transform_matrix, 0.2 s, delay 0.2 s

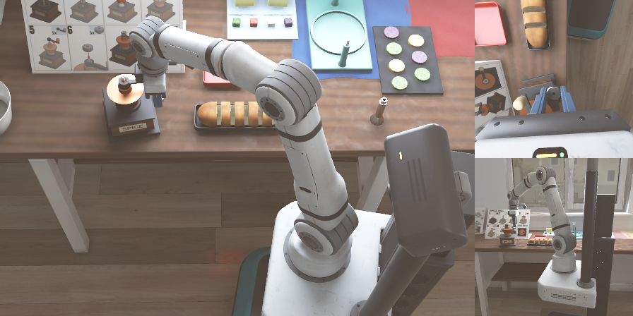R 496 -247 179, 1 0 -100, -22 97 0, 26. Base. Camera 185 652 1533, 6 -49 -87, -99 -16 2
matrix: -0.975 -0.223 0.007 0.496 -0.223 0.975 -0.003 -0.247 -0.006 -0.004 -1.000 0.179; gripper: 0.026
base: 0.000 0.000 0.000

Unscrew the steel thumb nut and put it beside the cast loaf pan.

matrix: -0.925 0.379 -0.001 0.449 0.379 0.925 -0.002 -0.254 0.000 -0.002 -1.000 0.099; gripper: 0.000
